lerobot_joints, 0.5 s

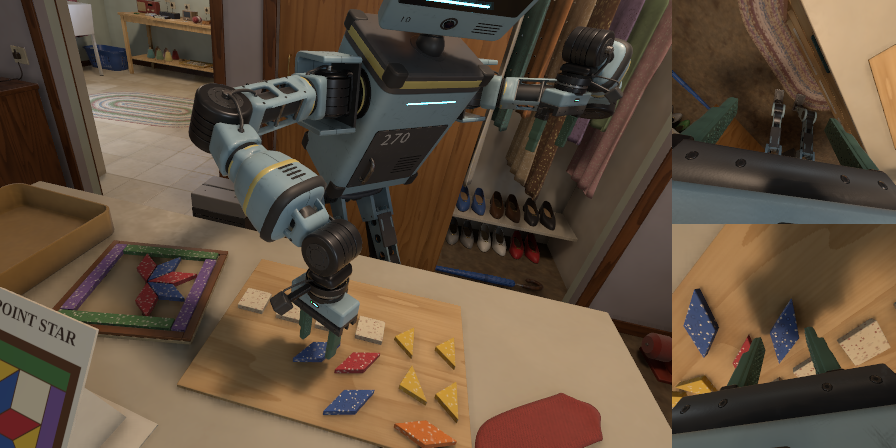R joints 120 70 -115 92 -90 69 93, 480 -479 827, -1 -2 -100, -95 -32 1, 51. L joints 122 36 -66 114 107 -113 83, 406 149 1112, 0 0 -100, 0 -100 0, 110. Torso joints 415. Base. Camera 859 -741 1362, -69 49 -53, 52 85 11
{"right_j1.pos": 120.1, "right_j2.pos": 69.5, "right_j3.pos": -115.2, "right_j4.pos": 91.8, "right_j5.pos": -89.8, "right_j6.pos": 69.5, "right_j7.pos": 93.2, "right_grip.pos": 46, "left_j1.pos": 122.2, "left_j2.pos": 35.6, "left_j3.pos": -65.7, "left_j4.pos": 114.1, "left_j5.pos": 107.2, "left_j6.pos": -112.8, "left_j7.pos": 83.3, "left_grip.pos": 100, "t1.pos": 415.0, "forward.pos": 0.0, "left.pos": 0.0, "turn_left.pos": 0.0}

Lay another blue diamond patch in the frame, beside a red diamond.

{"right_j1.pos": 117.9, "right_j2.pos": 69.4, "right_j3.pos": -115.2, "right_j4.pos": 90.9, "right_j5.pos": -89.7, "right_j6.pos": 66.6, "right_j7.pos": 92.7, "right_grip.pos": 44, "left_j1.pos": 122.2, "left_j2.pos": 35.6, "left_j3.pos": -65.7, "left_j4.pos": 114.1, "left_j5.pos": 107.2, "left_j6.pos": -112.8, "left_j7.pos": 83.2, "left_grip.pos": 100, "t1.pos": 415.0, "forward.pos": 0.0, "left.pos": 0.0, "turn_left.pos": 0.0}
